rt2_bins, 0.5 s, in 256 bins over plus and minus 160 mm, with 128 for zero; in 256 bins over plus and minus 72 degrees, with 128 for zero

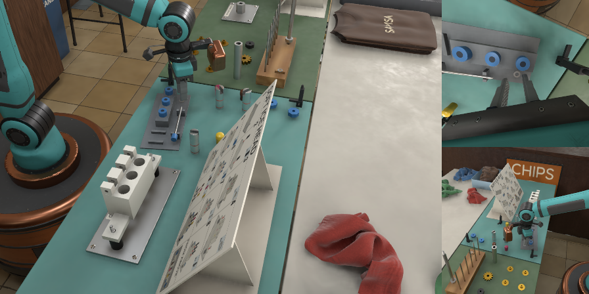R 602 114 839, 0 0 -100, -62 79 0, 28. Camera 1051 -753 1572, -25 67 -70, 93 36 0

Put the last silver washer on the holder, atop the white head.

0 128 128 119 128 128 128 189
